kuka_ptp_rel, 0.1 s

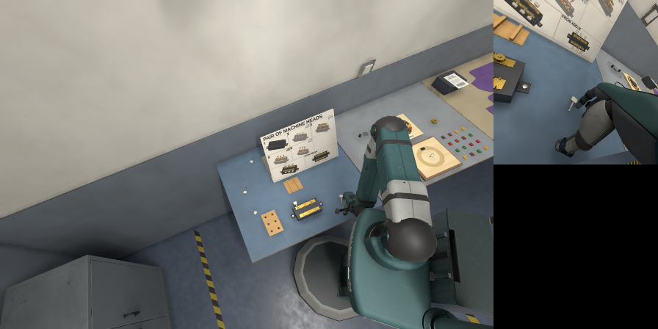R joints 83 85 129 -65 2, 110 -261 33, 1 11 -99, 10 -99 -11, 47, tips 16 3 124, 15 88 123, 6 44 74. Torso joints 969. Base. Camera 337 203 1205, 25 -43 -87, -95 -29 -13

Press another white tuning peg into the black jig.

PTP_REL {A1 -0.13, A2 0.70, A3 -1.87, A4 -0.47, A5 -1.55}
GRIP(36.6)
SET_thumb({thumb_x 0.1, thumb_y 0.8, thumb_z -1.5})
SET_index({index_x 0.5, index_y -2.0, index_z -1.8})
